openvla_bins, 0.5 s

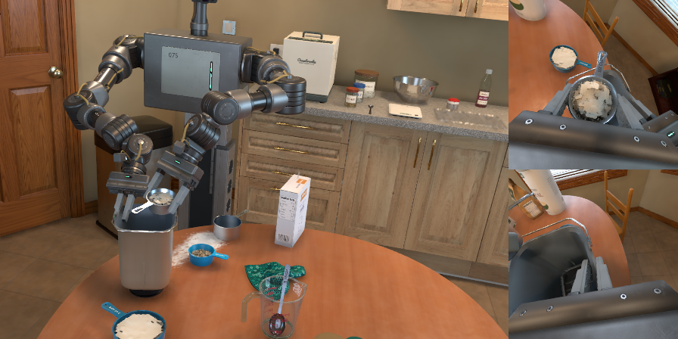R -353 124 1383, -13 86 -49, -99 -11 6, 12. L -237 81 1316, -49 86 -16, -81 -38 44, 73. Camera 868, 8 -92 -38

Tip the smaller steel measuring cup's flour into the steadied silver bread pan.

128 128 128 128 128 128 0 109 125 137 173 97 126 146
